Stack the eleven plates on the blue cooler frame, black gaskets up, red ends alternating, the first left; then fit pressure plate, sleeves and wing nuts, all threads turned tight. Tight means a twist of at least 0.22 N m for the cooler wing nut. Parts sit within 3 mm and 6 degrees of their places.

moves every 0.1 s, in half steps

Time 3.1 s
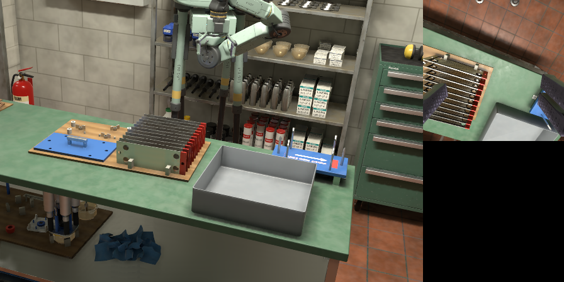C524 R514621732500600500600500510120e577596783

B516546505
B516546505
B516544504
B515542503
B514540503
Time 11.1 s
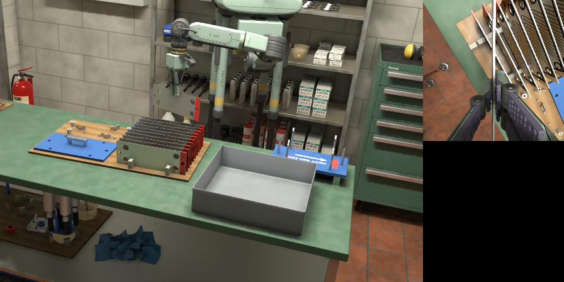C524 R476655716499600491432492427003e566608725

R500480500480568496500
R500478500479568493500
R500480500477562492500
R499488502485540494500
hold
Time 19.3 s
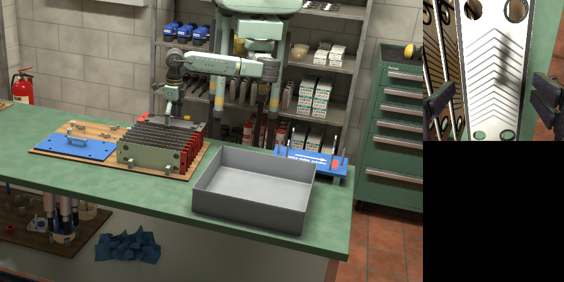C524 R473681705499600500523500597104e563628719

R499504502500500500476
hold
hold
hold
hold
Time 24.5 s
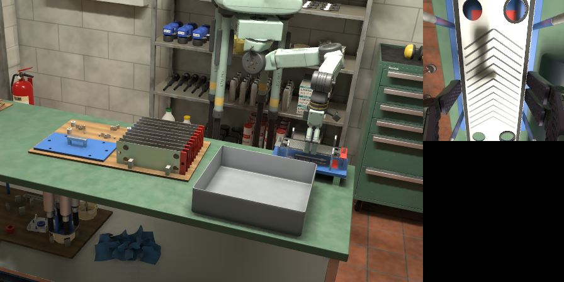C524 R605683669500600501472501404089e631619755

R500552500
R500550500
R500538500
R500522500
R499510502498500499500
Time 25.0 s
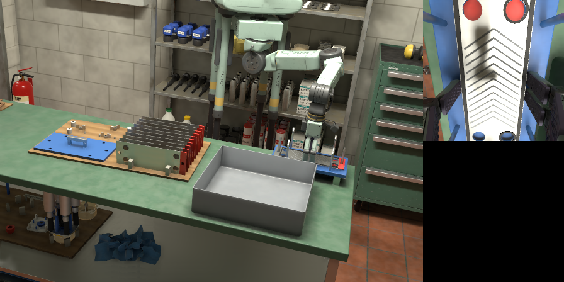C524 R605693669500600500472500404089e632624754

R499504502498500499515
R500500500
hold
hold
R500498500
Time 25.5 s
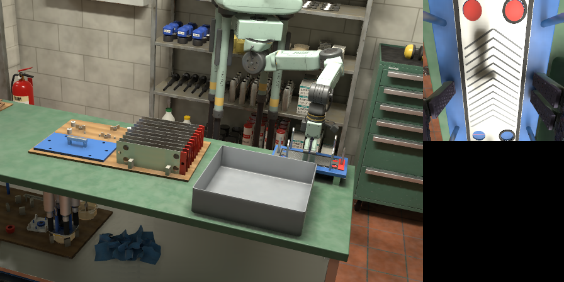C524 R605693669501600500472500404105e633624755

R500486500
R500470500
R502444501
R500424500
R500410500
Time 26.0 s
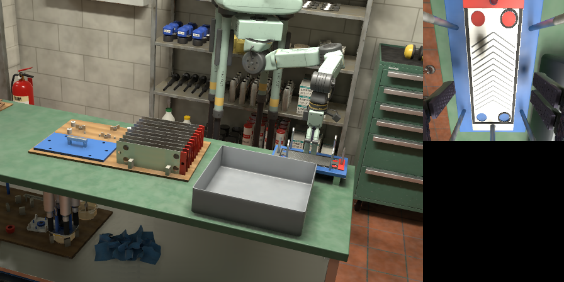C524 R605681669501600499472500404104e632619756

R499416502e490470502
R500434500
R500456500
R500480500
R498494499
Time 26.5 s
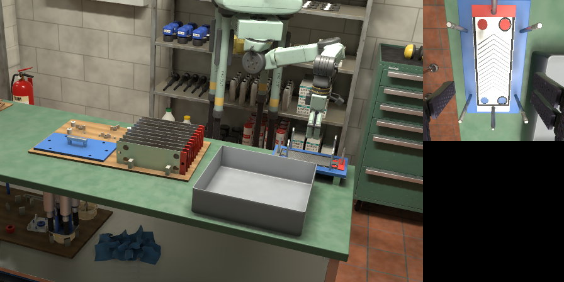C524 R605668669501600500472500404104e630614756

hold
hold
R500500500
hold
hold
R499500502
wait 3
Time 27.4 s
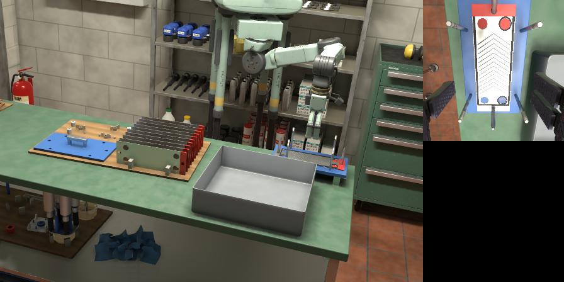C524 R605668669501600500472500404104e630614756

R481498506
R457496513500500500460
R422492524500500500460
R395492532502498501460
R375494540502498501460e488506480
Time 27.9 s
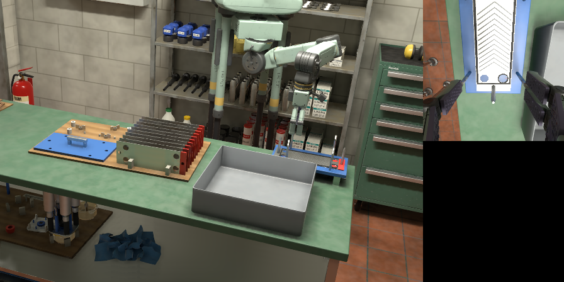C524 R587667675501600500473500404085e628611756

R367496542500498500460e483512473
R362500542499500502460
R362498542502500501460e461492463
R365498542502498501460e458512451
R365502542502498501462e451514447
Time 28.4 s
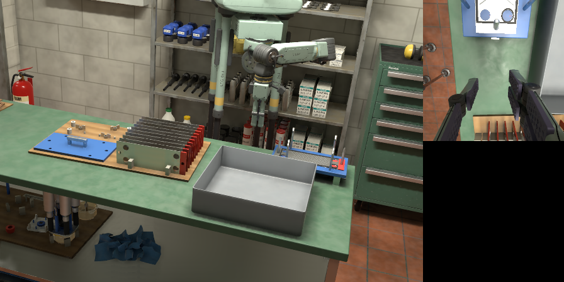C524 R552666685501600500474500403040e620612747

R362506542501498503500e441504449
R362508542e430492452
R361512544e422492452
R365514542e414494452
R365516542499498502500
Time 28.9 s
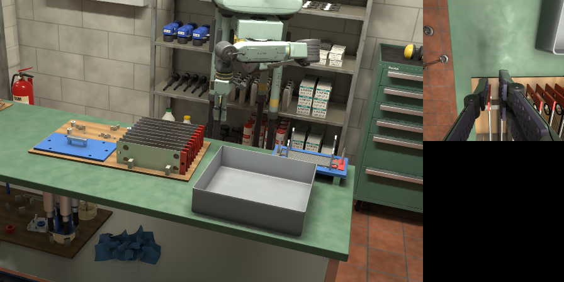C524 R517669696501600500475500403015e602611734

R360516541
R366516540
R370514540501498503500
R381514537
R395512532
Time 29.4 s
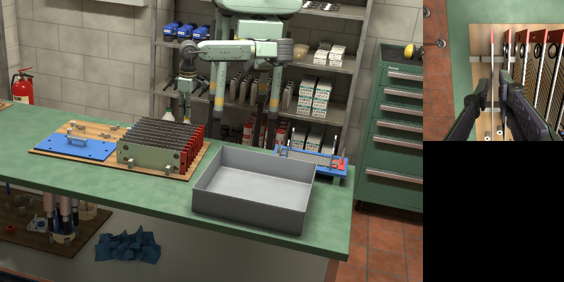C524 R484673706500600500477500403015e575610725

R422510524
R449506516e456512493
R477502506
hold
hold
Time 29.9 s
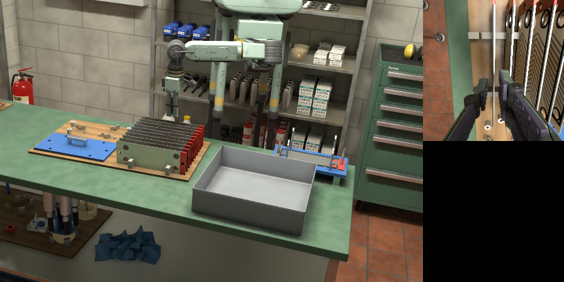C524 R474674709500600500477500403015e564612723

hold
R500500500
R500502500
R500514500
R500526500501500498500
R500538500
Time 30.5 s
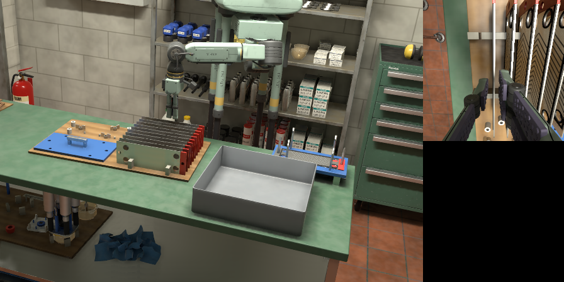C524 R474676709500600500477500403015e564613723

R498542499
R500538500
R500526500
R500512500
R500504500500500500485
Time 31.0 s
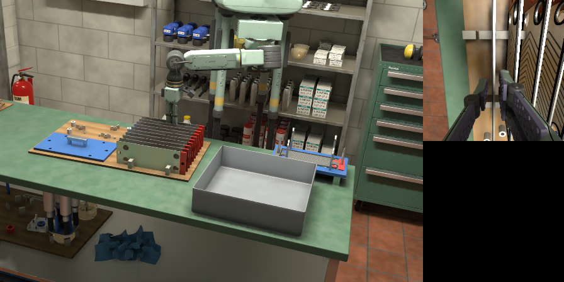C524 R474684709500600501477501403015e563617722

hold
hold
hold
hold
hold
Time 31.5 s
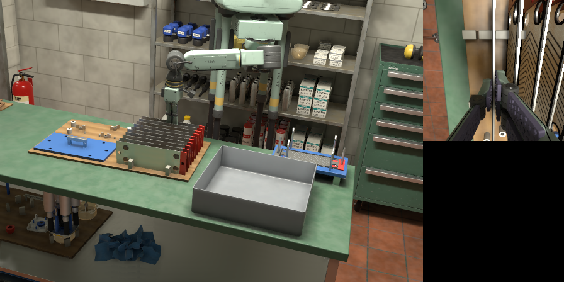C524 R474684709500600501477501403004e563617722

hold
hold
R500498500
R500484500
R500462500
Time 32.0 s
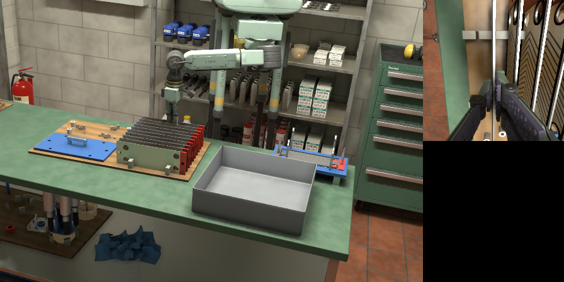C524 R474683709500600501477501403003e563616722

R500430500
R503408499
R513400498497508501500
R528410494496520500500
R551428489494540499500e544482510
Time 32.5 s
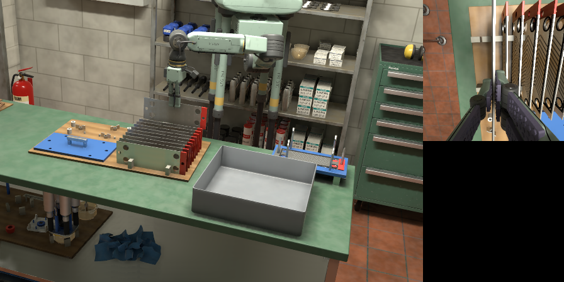C524 R476664709500600499473499404003e566607726

R569450485491554500500e564514500
R583460480488564498500e580526499
R588466479486566497500
R588466479484566496500
R586468478482566495500
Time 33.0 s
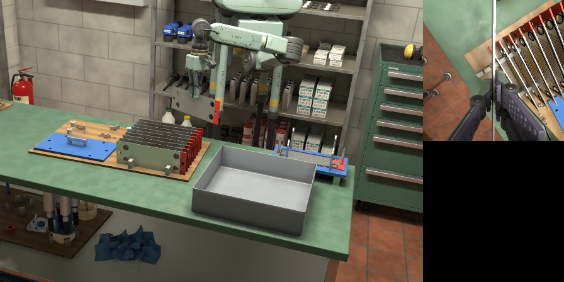C524 R497651704498599488425490434003e586609728

R585468472479566493500
R580468463478566491500
R579468454477566488500e571504533
R576468447475564487500e565504535
R577468441472562485500
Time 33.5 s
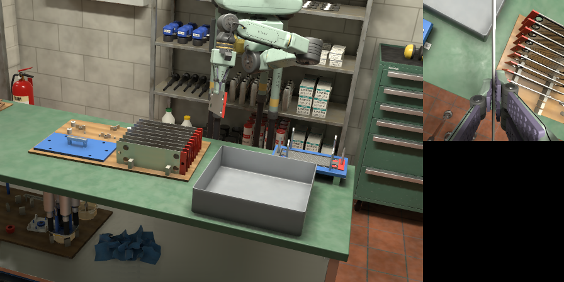C524 R518643694493595471401490490003e605611736

R579468440471562482500
R585470438470560480500
R589472439468560479500
R594482441467558476500
R598490448466556475500
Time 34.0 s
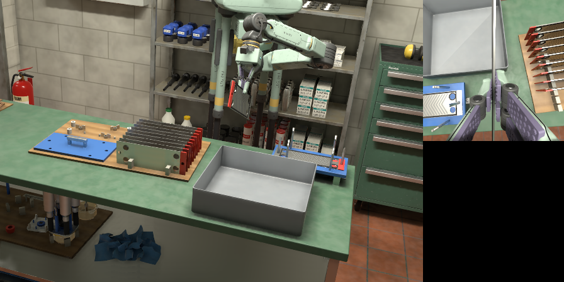C524 R540636678488586451410511542003e622618746

R603500455463556471500
R603508464462552469500
R604518474463550467500
R605526481461548466500
R608536489461546463500
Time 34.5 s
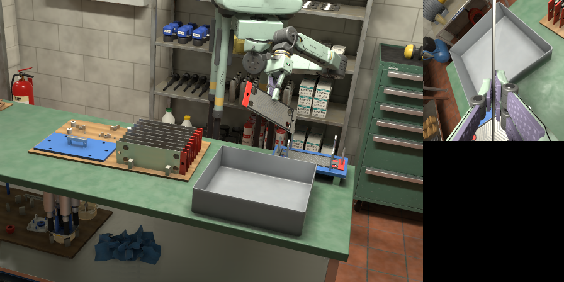C524 R567639670482571432445550566003e641634764

R604542496459542462500
R597548504458540460500
R591550512456536459500
R586556521455532460500
R583562526455526465500
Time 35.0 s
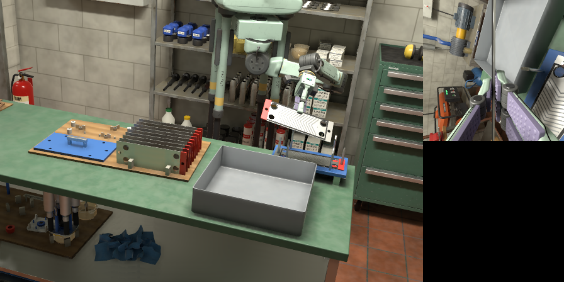C524 R592652671477548415490585551003e650660793

R576566531457518475500
R567570536457512486500
R551564532464508495500
R535556523476504499500
R520542513488500498500
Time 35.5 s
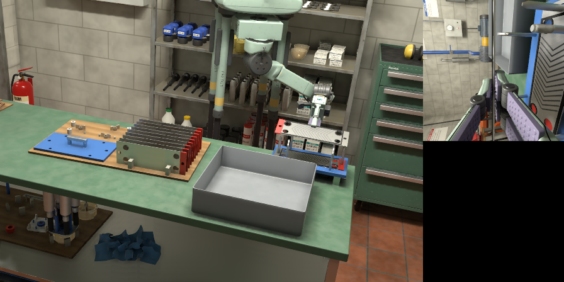C524 R608668679473521406505598521003e641686820

R509528505496500500500e484524517
R502514501
hold
hold
hold
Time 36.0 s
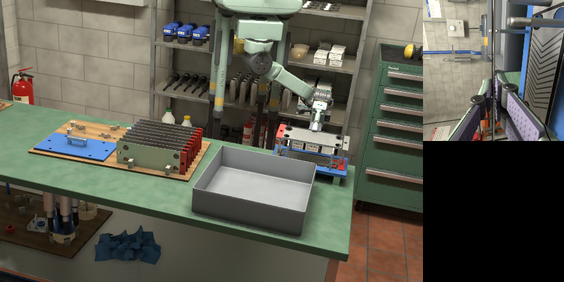C524 R609672680473520406505598519003e639689822

R500504500
R499510497498500499500
R501516498
R501522498
R500526500
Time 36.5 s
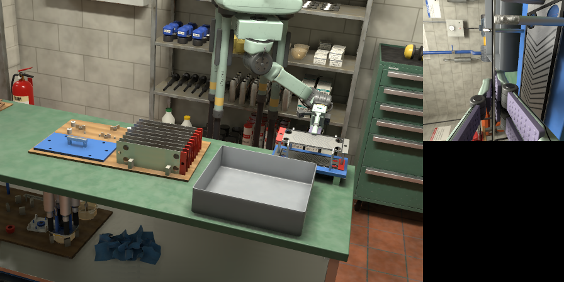C524 R609676679473519406506598518003e638691822

R500532500
R500536500
R500544500
R500546500
R500546500
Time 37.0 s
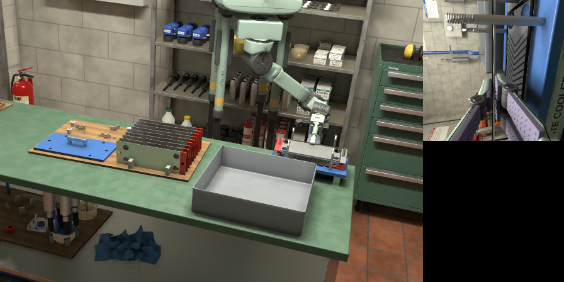C524 R608686679473519406505598518003e636694825

R500534500
R500524500
hold
R500502500500502500510
R500496500500502500506
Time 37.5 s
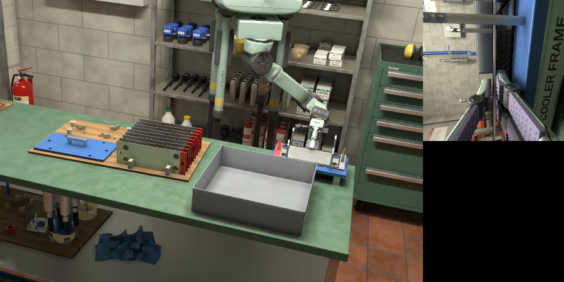C524 R609690679472519406506598518010e635695826

R501496503500500500500
R503496515
R509498530e492496532
R513498539
R512498538
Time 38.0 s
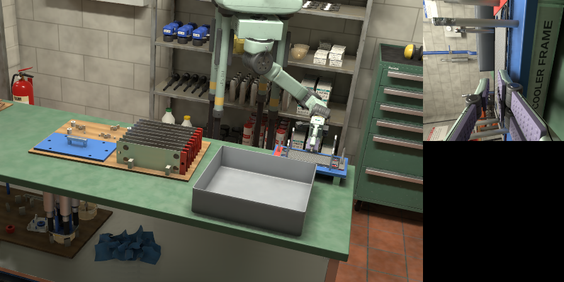C524 R610690685472519406506598518012e634694831

R507500524
hold
hold
hold
R502484505
R502464510
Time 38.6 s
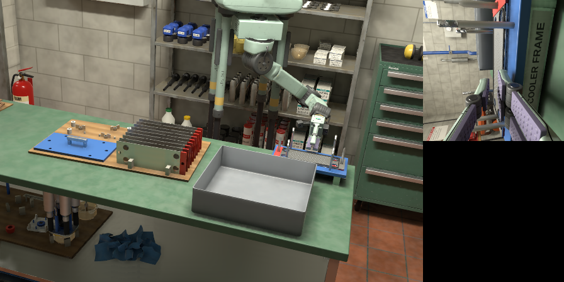C524 R611689688472519406506598518012e634692834

R503434515
R501416514504500500503
R485406499516498504500
R467412478527494510500
R443432454538488518500
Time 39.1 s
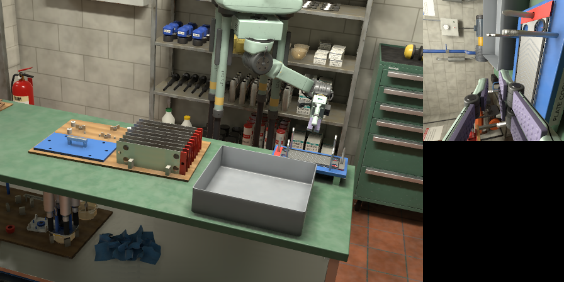C524 R609669688473528408503596528015e642680829

R426452443547482527500
R416472444547476536500
R408484451545468544500
R401496461544464546500
R396500470542462545500
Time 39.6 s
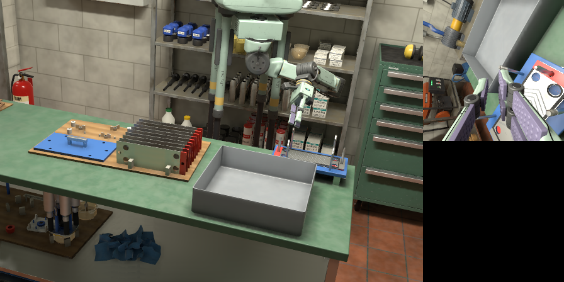C524 R589661676478553418470576558015e649662792

R386502480540458544500
R379504490539456541500
R376506502538454538500
R378508512539452537500
R376510525538448536500
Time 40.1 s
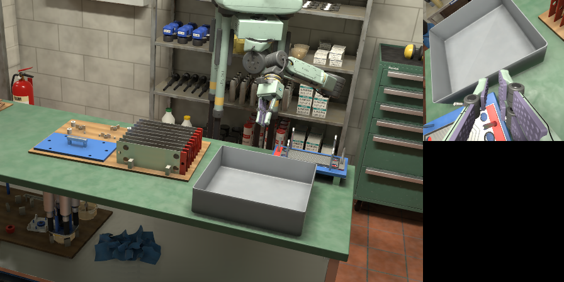C524 R556662674484575436422531555015e637651757

R382512535537446533500
R387514547536444530500
R395514553534442529500
R402514557533442527500
R407514560533440524500e429436451
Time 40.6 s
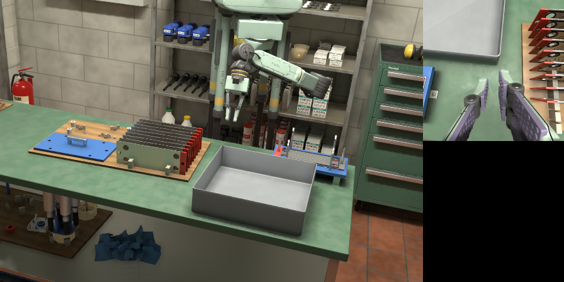C524 R528666685489588454401495514015e615646735

R414516561532438521500e440418464
R423514556529438518500e440418473
R422514549530438516500e428450469
R420516539528436515500
R414516529527434512500
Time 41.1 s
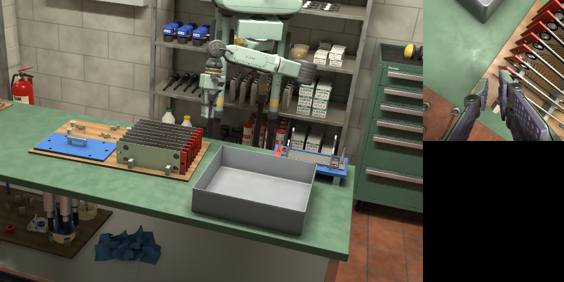C524 R508669698495596473409484462015e597630726

R411516518525432509500e402482471
R404514510524430506500e400466479
R407512505520432504500
R409512506519434503500
R418514506517440502500
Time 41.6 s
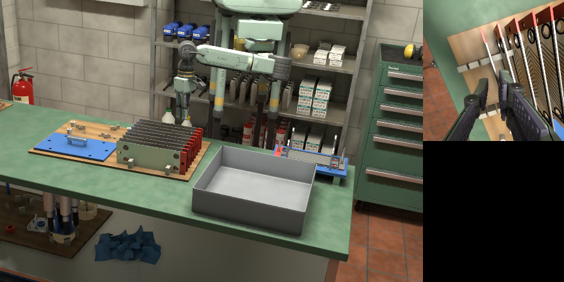C524 R482673702500600494453495412015e570626720

R436510505511454501500
R456508502506468501500
R477504501504484502500
hold
R500500500499500502500
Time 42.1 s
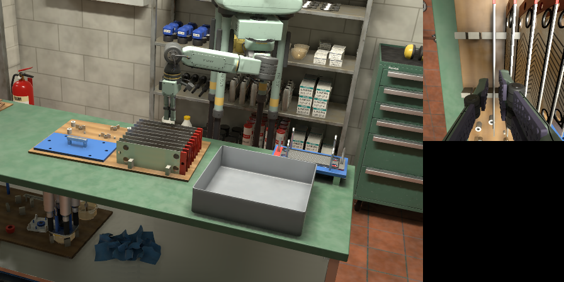C524 R472675702501600501477501403015e560626719

hold
hold
R500510500
R500524500
R503536499
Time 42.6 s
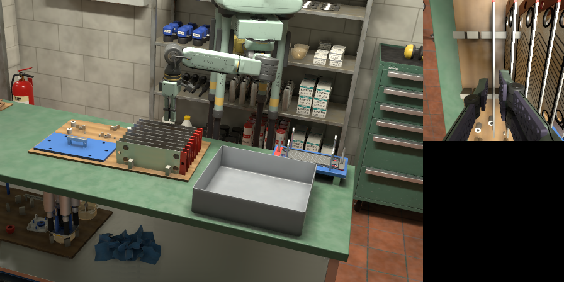C524 R472677702500600500477500403015e560627719

R501538498
R500532500499500502500
R500522500
R500512500
R500504500500500500485
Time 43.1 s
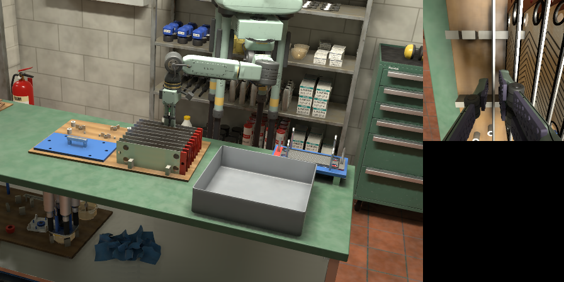C524 R472684702500600500477500403015e561631718

hold
hold
hold
hold
hold
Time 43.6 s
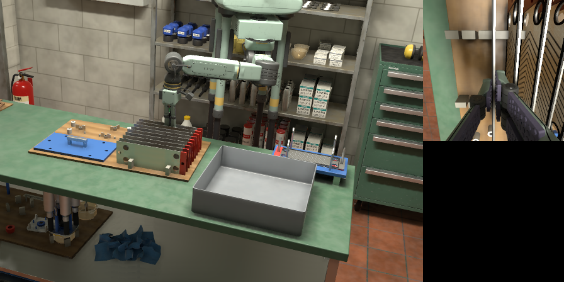C524 R472684702500600500477500403004e561631718

hold
hold
R500496500
R500482500
R500462500
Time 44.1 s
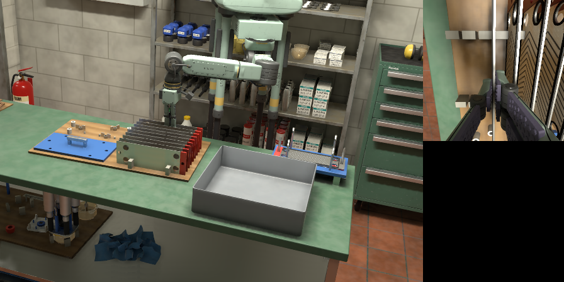C524 R472683702500600500477500403003e561630719

R500430500
R500408500
R499400502498510499500e488458510
R501414503496522500500
R500438500494540499500
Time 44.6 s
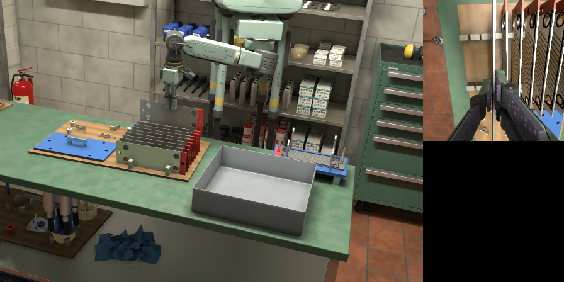C524 R472662703499600498470498405003e559621721

R501458498491556500500
R500472500488566498500
R502478501483568498500
R499478502481568497500
R500480500480568494500
